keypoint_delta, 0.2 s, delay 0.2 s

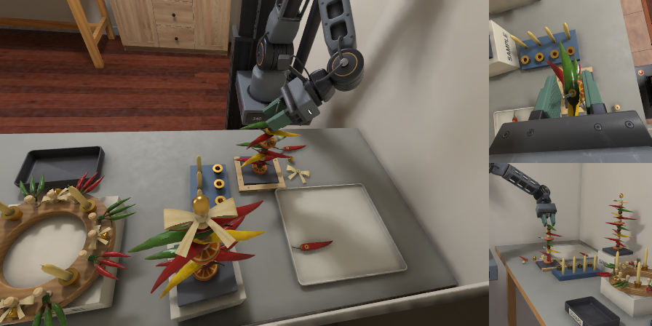R 116 359 428, -70 71 -10, -13 0 99, 32. Base. Camera 1392, 10 78 61, 99 -13 0

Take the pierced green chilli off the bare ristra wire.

R500500500498501516502501483 B500500500
